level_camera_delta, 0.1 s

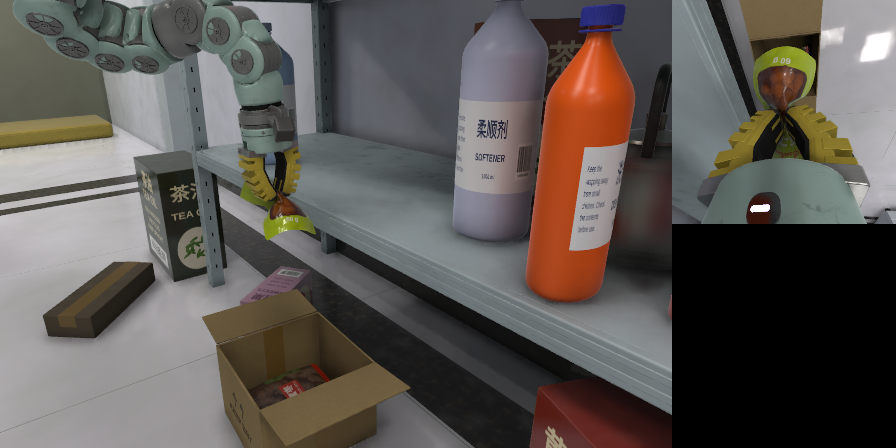R -98 192 686, 7 100 5, -82 8 -56, 4. Camera 651, -1 34 94, 100 3 0

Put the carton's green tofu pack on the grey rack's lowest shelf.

R500487500500500500499
